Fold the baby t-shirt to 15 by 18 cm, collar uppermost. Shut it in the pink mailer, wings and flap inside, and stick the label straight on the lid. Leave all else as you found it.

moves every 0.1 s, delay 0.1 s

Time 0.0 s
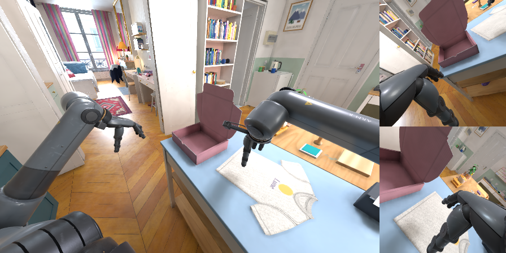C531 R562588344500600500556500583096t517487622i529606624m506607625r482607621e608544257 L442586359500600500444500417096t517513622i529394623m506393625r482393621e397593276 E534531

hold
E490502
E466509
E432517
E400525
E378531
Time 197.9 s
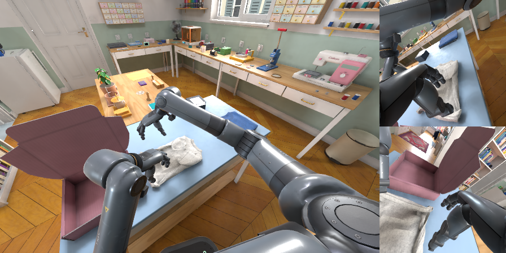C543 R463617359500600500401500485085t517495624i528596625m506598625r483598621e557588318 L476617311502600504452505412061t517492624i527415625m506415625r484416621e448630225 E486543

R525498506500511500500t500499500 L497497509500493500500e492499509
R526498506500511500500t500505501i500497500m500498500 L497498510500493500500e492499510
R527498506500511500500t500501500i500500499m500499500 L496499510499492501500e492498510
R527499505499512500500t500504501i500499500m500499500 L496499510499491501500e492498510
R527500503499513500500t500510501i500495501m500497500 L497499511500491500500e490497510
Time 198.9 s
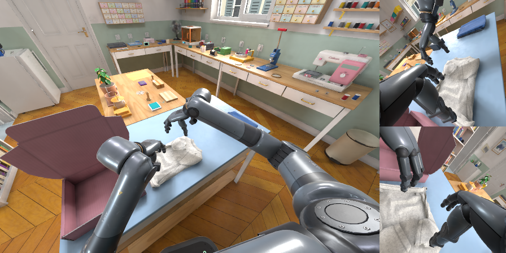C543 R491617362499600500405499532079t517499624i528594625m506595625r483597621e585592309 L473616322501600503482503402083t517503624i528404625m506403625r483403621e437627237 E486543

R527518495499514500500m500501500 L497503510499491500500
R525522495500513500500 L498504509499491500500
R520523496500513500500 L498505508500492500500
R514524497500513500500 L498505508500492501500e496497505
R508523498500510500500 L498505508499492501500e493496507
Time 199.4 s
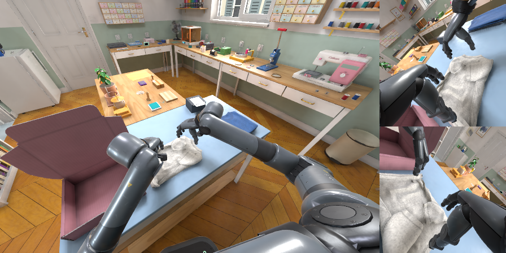C543 R504627360500600500417500555083t517497623i528596624m506596625r483597621e596597298 L471618327500600501498502400083t517503624i528403625m506403625r483403621e435626241 E486543

R503521499500506500500 L498506508499493500500e493496507
R501521499500503499500 L499506507500494500500e496498504
R500520500 L499505506500494500500e500500503
R500518500 L499505505500495500500
R500517500 L499505504499495500500
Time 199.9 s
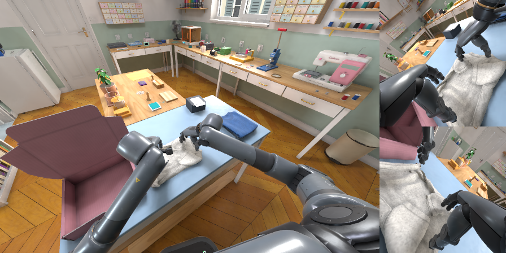C543 R506639360500600500422500562083t517497623i528596624m506597625r483597621e597602293 L470621331500600501511501401083t517503624i528403625m506403625r483403621e433625244 E486543

R500512500 L500503502
L500501501
hold
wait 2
R500502500501500501500
R500503499501500502500
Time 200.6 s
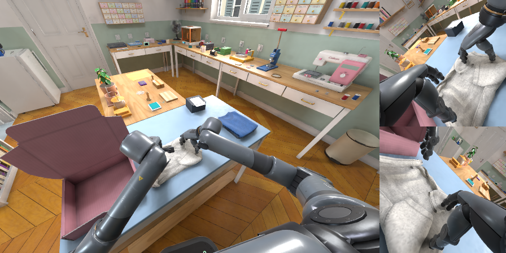C543 R506643360500600500422500562083t517497623i528596624m506597625r483597621e596603292 L470622332500600500515500401083t517503624i528403625m506403625r483403621e434625245 E486543

R500503499502500503500
R500502500
R501501500501500501500
hold
R500501500
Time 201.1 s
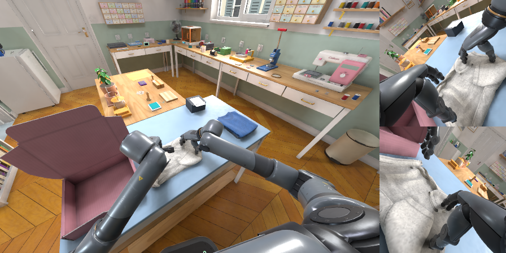C543 R506644360497600503422496562083t517497623i528596624m506597625r483597621e597604290 L470622332500600500514500401083t517503624i528403625m506403625r483403621e434625245 E486543

hold
L500500500500499500500t500499500i500502500m500502500r500503500
R503501502 L502500503t500496500i500504500m500504500r500504500
R506501504 L505501506500499500500t500500499i500499500m500500499
R508501505 L508501508500498500500t500494501i500503501m500502500e501497509
R509501506 L509500509500498500500t500499500i500502500e498495511
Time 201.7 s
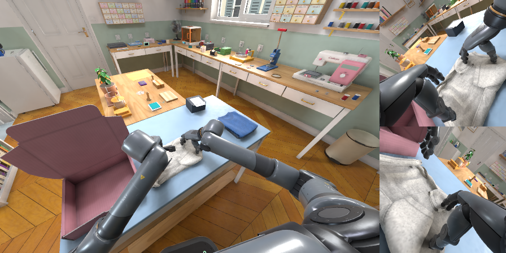C543 R507644360497600503422496562083t517497623i528596624m506597625r483597621e598604290 L471622333500600500516500401078t517500624i528406625m506406625r483407621e435625246 E486543

R510501507500501500500 L508501509500498500500t500493500i500504500m500503500e497495512
R511501508 L509502510500498500500t500485500i500507500m500505500e498494512
R512501508 L510502511500497500500t500502500i500500499m500501500e496493514
R513501509 L511502511500497500500m500499500e494491516
R513501509t499500500 L512504511500497500500t500509499i500496500e499494513
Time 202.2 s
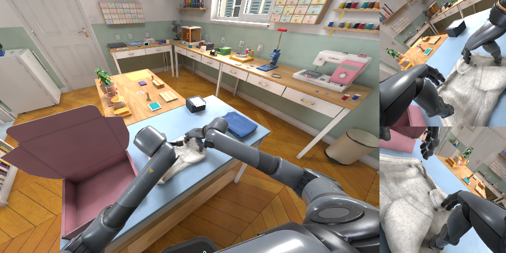C543 R513644364497600503422496563083t517497623i528596624m506597625r483597621e600602290 L476623339500600500520500402063t517490624i527411625m506410625r483407621e433621253 E486543

R513501509500501501500 L512504511500497499500e505496511
R513501509 L512504510500497499500e502494511
R514501509 L512504510501498500500e497492513
R513501509 L511506509501498501500e498493511
R512501509501501500500 L511508508501498500500e499493510
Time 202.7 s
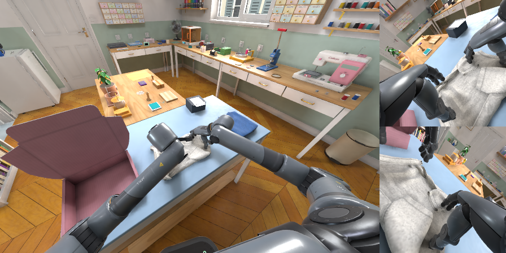C543 R520644369496600502423496563083t517497623i528596624m506597625r483597621e603599289 L482625344500600500525500403075t517499623i528407625m506408624r483407621e433617261 E486543

R512501509 L511508508e497492510
R512501508 L510508507501499500500e499494508
R511501508500500500500 L508508506
R509502507t498500500 L508508505500499500500
R508501505t498500501 L507507504500498500500e503498504
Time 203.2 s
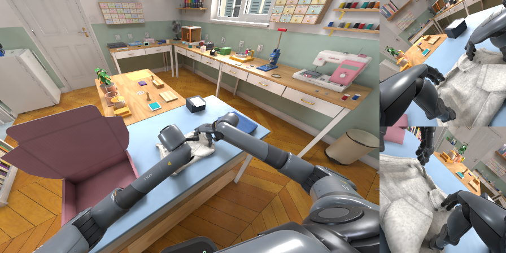C543 R526644373497600503424496564083t517497623i528596624m506597625r483597621e604597290 L488630348499600502528502404075t517499623i528407625m506408624r483407621e433614265 E486543

R507501504 L506506503e500497505
R504502503 L503504502e498498503
Rt500499500i500498500r500498500
Rt501504501i500496501m500498500r501493500
Rt501510501i499493501m500497500
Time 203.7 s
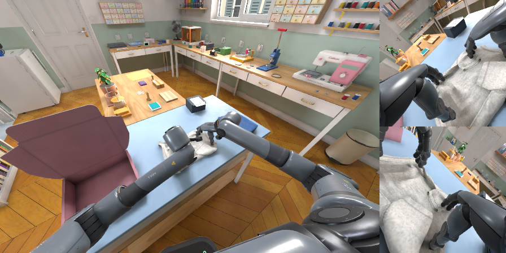C543 R529644375497600503424496564084t516496624i528596624m506597625r483596621e605596290 L490632350499600502530502404075t517499623i528407625m506408624r483407621e434613267 E486543

Rt501514502i499492501m500496500
hold
Rt501511500i500495500m500497500r500498500
Rt500504500i500499500 L501502501
Rt500500499i500501500m500499500r500498500 L504506503
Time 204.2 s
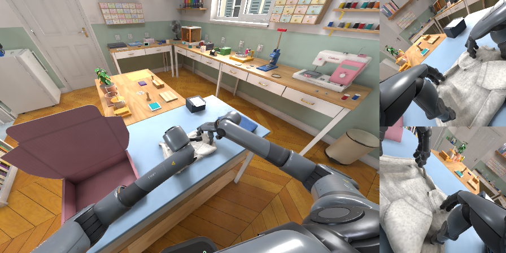C543 R529644375497600503423496564068t517505626i527586626m506593625r484590621e605596290 L490632350499600502530502404075t517499623i528407625m506408624r483407621e434613267 E486543

Rt500498499r500497500 L506511503e501498502
Rt500497499i500502499r500498500 L507514503e499497503
Rt500497499r500498500 L505516503
Rm500499500r500498500 L502516502
Rm500498500r500497500 L500515500
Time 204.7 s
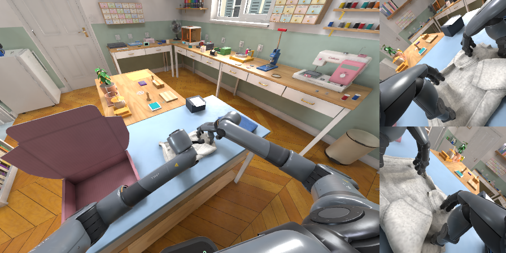C543 R529644375497600503423496564069t516504624i527588625m506592625r484586621e605596290 L493638351499600502530502404075t517499623i528407625m506408624r483407621e434613268 E486543

Ri500499500 L499513499
Rm500498500r500498500 L499509499
L500504500
Rr500499500 L500501500
hold
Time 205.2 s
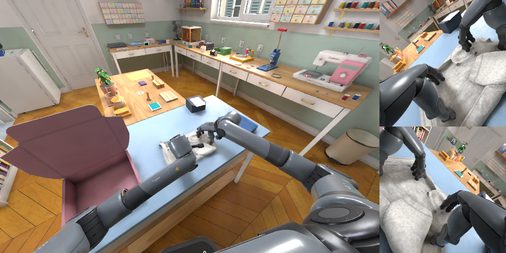C543 R529644375497600503423496564069t516503624i527587625m506590625r484583621e605596290 L492644351499600502529502404075t517499623i528407625m506408624r483407621e434614266 E486543

hold
L497501498
L494501496
L492501495
L491501494
L489501493
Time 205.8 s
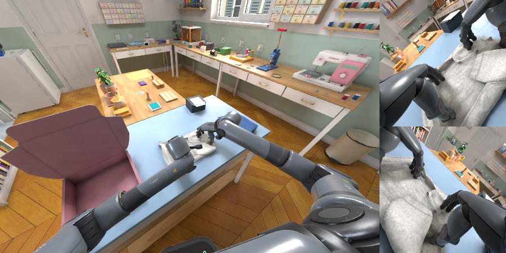C543 R529644375497600503423496564068t516504624i527587625m506589625r484583621e605596290 L490644349499600502529502404075t517499623i528407625m506407624r483407621e432615264 E486543

L488501493
L488501493
R500502500 L487501492e488500492
L486501491e486500491
L486501491m500500501
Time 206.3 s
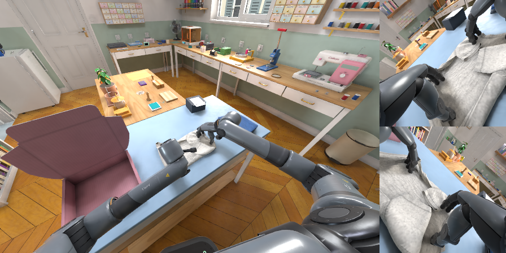C543 R529644375497600503423496564068t517504624i527587625m506589625r484583621e605596290 L484644345499600502529502404075t517499623i528407625m506407624r483407621e427616260 E486543

L485501491
L485501491
L485501490m500501500
Rr500499500 L485501490
L486501491
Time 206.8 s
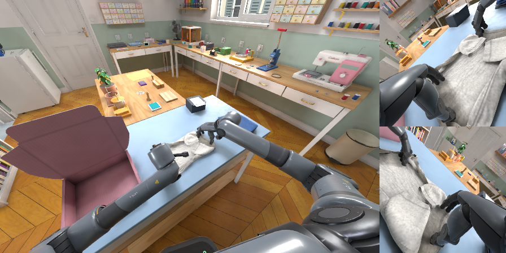C543 R529644375497600503423496564068t517504624i527587625m506589625r484583621e605596290 L477644340500600502529502404076t517499623i528407625m506407625r483407621e420617253 E486543

L487501492m500501500
L487501492m500501500
L488501492
L489501493
L490501494m500501500e491497493
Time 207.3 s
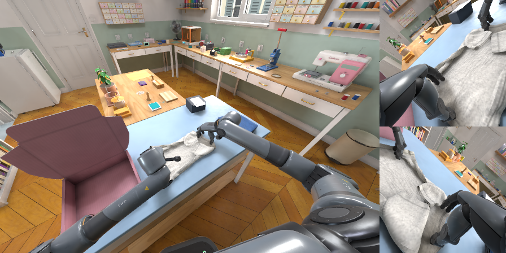C543 R529644375497600503423496564068t517504624i527587625m506589625r484582621e605596290 L470644335500600502529502404075t517499623i528407625m506407625r483407621e415617247 E486543

L491501495
L493501496
L496501498
hold
hold
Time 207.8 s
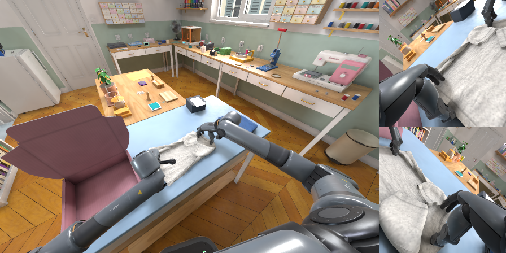C543 R529644375497600503423496564068t517503624i527587625m506589625r484582621e605596290 L466644333500600501529501404075t517499623i528407625m506408625r483407621e412616244 E486543

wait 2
R500498499 L499496500
R500494499 L498490500
R499491500 L498486500
R499490499500500500500t500496500i501508500m500506500r499513500 L498486500m500499500
R499493499t500494500i501509500m500507500r499514500 L499492501
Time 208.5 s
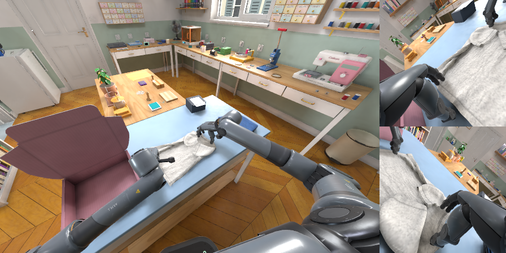C543 R529642375497600503424496564069t517503624i527587625m506589625r484582621e605596290 L465641332500600501529501404075t517499623i528407625m506408625r483407621e411615244 E486543

R499497500r499512500 L500497500
Rm500503500 L500500500
hold
R500499500t500502500i500497500m500497500r500497500 L500499500t500496500i500501500m500503500r500503500
R499495499t500507500i499491500m500491500r501492500 L499494502500500501500t500490500i499507500m500508500r501508500
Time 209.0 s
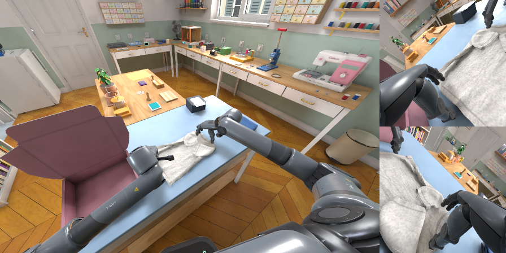C543 R529640375497600503424496564083t517497624i528596625m506596625r483596621e606595290 L465638333500600501529501404075t517499623i528407625m506408625r483407621e411615245 E486543

R498491499500501500500t500511500i499488500m500488500r501489500 L498489505t500487500i499510500m500512500r501512500
R495489499499502499500t500510500i499488500m500488500r501489500 L497486510499500502500t500488500i499510500m500512500r501512500
R492488499499503499500t500510500i499488500m500488500r501488500 L497486515498500503500t500489500i499510500m500512500r501512500
R488489498500503500500t500509500i499488500m500488500r501488500 L497488519498500503500t500490500i499511500m500512500r501512500
R485492497499503499500t500509500i499488500m500488500r501488500 L497490521498500503500t500492500i499511500m500505500r500505500
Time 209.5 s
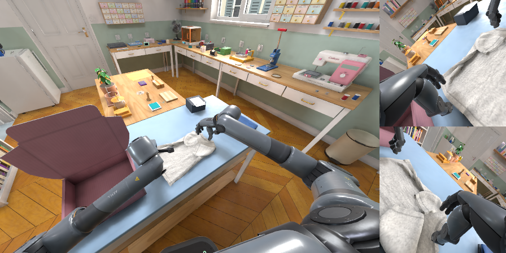C543 R526635375498600502425497566056t517509624i527581625m506581625r484582621e605594292 L463633337497600500530501404047t517484623i527419625m506422625r485422621e412613251 E486543

R484494497499504499500t500509500i499490500m500489500r501489500 L496493520499500503500t500498500i499506500m500504500r500505500
R485497498499504499500t500509500i500495500m500495500r500495500 L495497519499500503500t500498500i500504500m500502500r500502500
R486499498499504500500t500510500i500497500m500496500r500496500 L494500518499500502500i500503499e500492513
R487500498500504500500t500504499i500496499m500497499 L494500517500500502500t500492498i499507498m500504499
R488501497500504499500i500499500m500499500 L494502515500500502500t500499500i500501500m500501500
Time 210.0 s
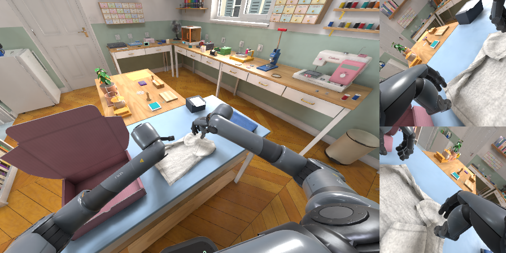C543 R518633373499600501431499572027t517524624i525567625m506567625r486568621e600596295 L460630348491600497530500405030t517477623i526431625m506430625r485430621e415609260 E486543

R489502497500504499500t500503499i500499500m500499500 L494502513500500502500i500498500
R490503498499504500500t501510498i500496499m500498499 L494502512m500498500
R492503498499503500500t500500501i500501500m500501500 L495502510500500501500i500498500m500499500
R495502499t500504499i500498499m500499499 L497502506
Rt499497501i500503501m500501501
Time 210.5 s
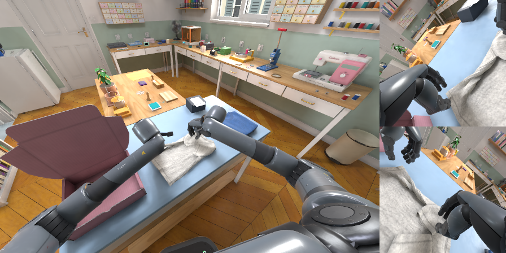C543 R513634372500600500436500577020t517529623i525565624m506566624r486567621e596599296 L457631355488599496530500405029t517476623i526430624m506431624r485430621e415607264 E486543

hold
Rt500498501
Lt500498500i500502500m500502500r500502500
R500502500 L498502502t500496500i500501500m500501500
R500504500 L496505504501500499500t501489498i500505499m500503499
R499506499501500500500 L495508505501499497500t500498500i500501500m500501500
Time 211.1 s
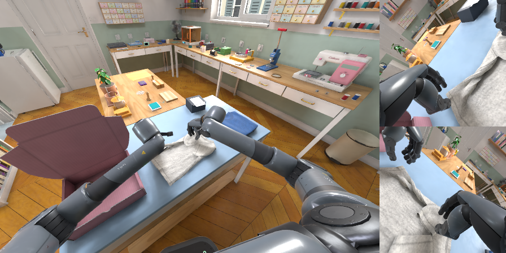C543 R512634372500600500436500576023t517527624i525566625m506566625r486567621e596599296 L457631355488599496530500405027t517474623i525431624m506432624r485431621e415607264 E486543

R498507499501500501500 L494509506501499497500t500502500
R498508499 L494511505501499497500
R499509500 L495512504502499497500
R499509499501500500500 L497513503502499497500
R499509499 L498513502
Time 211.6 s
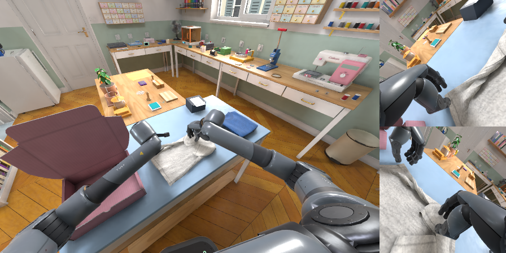C543 R512639372499600501436499576023t517527624i525566625m506566625r486567621e595601295 L454637358493600498531501405024t517473623i525433624m506433624r486432621e415608262 E486543

R498508499501500501500 L499513501501500498500
R498507499 L500512500
R499507499 L499510500
R499505500 L499508500500500499500
R500503500 L500505500
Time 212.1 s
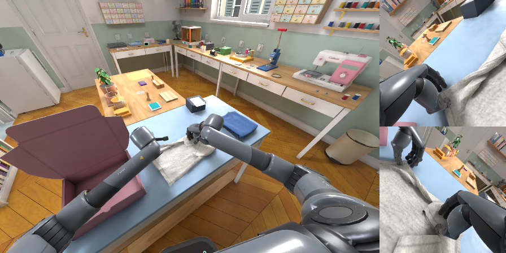C543 R511643371498600502436497576023t517527624i525566625m506566625r486567621e595603293 L454643359496600500531501405025t517474623i525433624m506433624r486432621e415610259 E486543

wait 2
Lt500501501
Rt500499500
hold
Rt500505500i499494500m500494500r500494500 Lt500496500i500504500m500505500r500505500
Lt500495500
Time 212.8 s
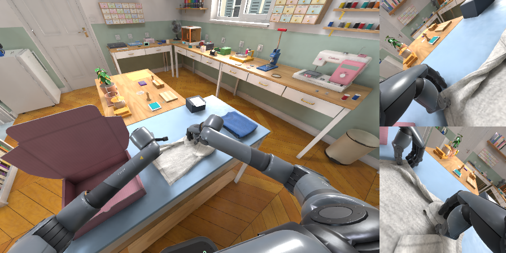C543 R511643371498600502436497576023t517527624i525566625m506566625r486567621e595603294 L454644359497600500531501405024t517474624i525433624m506433624r486432621e415610259 E486543

Rt500505500i499494500m500494500r501494500 Lt500495500i500504500m500505500r500505500
Rt500505500i499494500m500494500r501494500 Lt500495500i500504500m500505500r500505500
Rt500505500i499494500m500494500r501494500 Lt501494500i500504500m500505500r500505500
Rt500505500i499493500m500494500r501494500 Lt501494500i500504500m500505500r500505500
Rt500505499i499493499m500494499r501494499 Lt501493499i500504500m500505500r500505500
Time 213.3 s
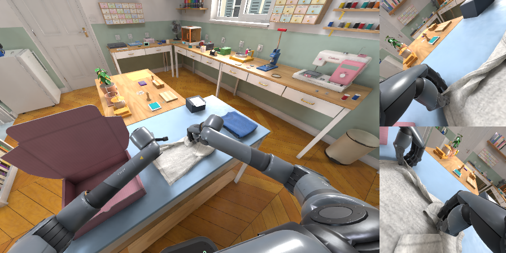C543 R511643371498600502436497576006t517535624i524557625m506556625r487557621e595603294 L454644359497600500531501405012t516468624i525439624m506441625r486440621e415610260 E486543

Rt500506500i499492499m500494499r501494499 Lt500493499i500504500m500505500r500505500
Rt500505500i499493499m500494500r501494500 Lt500494499i500505500m500505500r500506500
Rt500505500m500495500 Lt500495500i500505500m500505500r501506500
Rt500504499i500497499m500499499r500497500 Lt501495500i500505500m500505500r501506500
Rt501513496i499493497m500496497 Lt501496500i499506500m500506500
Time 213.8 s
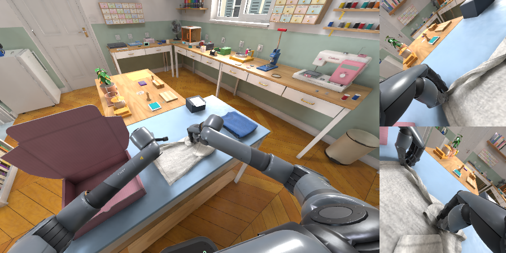C543 R511643372498600502436497576000t516536625i524551625m506550626r487549621e595603294 L454644359497600500531501405000t516462624i524445625m506447625r487449621e415610259 E486543

Rt502521493i499489496m500494497 Lt501500499i499506499
Rt503526490i499486494m500492496 Lt501495499i500504499m500503498
Lt501484496i499508497m500506497r500501500
Rm500492496 L500503499t503475491i499512495m500508495
Lt504469486i499516492m500510494
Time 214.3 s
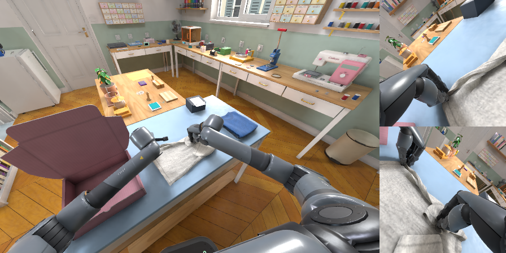C543 R511643371498600502436497576000t516538624i524550625m506551625r487548621e595603294 L454644359497600500531501405000t516462625i524447625m506449626r487452621e415610260 E486543

Li499517493m500511494
Lt504470487
hold
Li499517492
hold
hold
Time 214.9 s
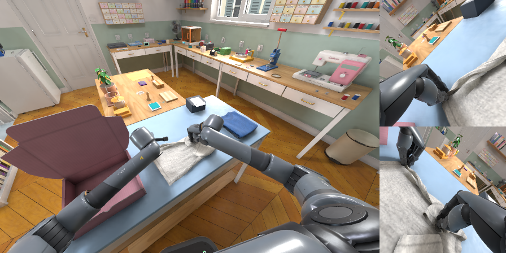C543 R511643371498600502436497576000t516538624i524550625m506551626r487548621e595603294 L454644359497600500531501405000t516461624i524447626m506449626r487453621e415610259 E486543

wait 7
R499499500 L499500500
R499496500 L499497499
R499493501 L499493499500500501500
R500491500 L500491498e496495503
R500490499 L500489498500500501500e496495503
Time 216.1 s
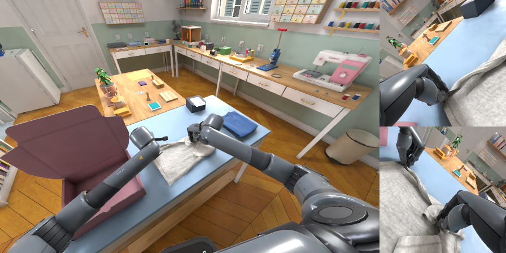C543 R511642371498600502436497576000t516539624i524550625m506551626r487548621e595603294 L454642359496600500531501405000t516460624i524447625m506449626r487453621e415610259 E486543

R499491499 L500489498
R499492500 L500491499
R499494500 L500493500499500501500
R500496500 L500496500
hold
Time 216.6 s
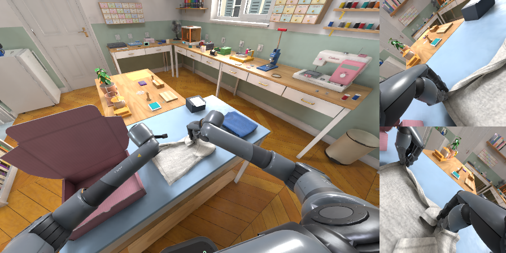C543 R510637371498600502436497576000t516539624i524550625m506551626r487548621e595601295 L453637358495600499531501405000t516459624i524447625m506449626r487453621e414608261 E486543

R500500500
hold
L500499499
R500497500 L501496498
R500494499 L501492497499499500500
R500493499 L501489495499499499500
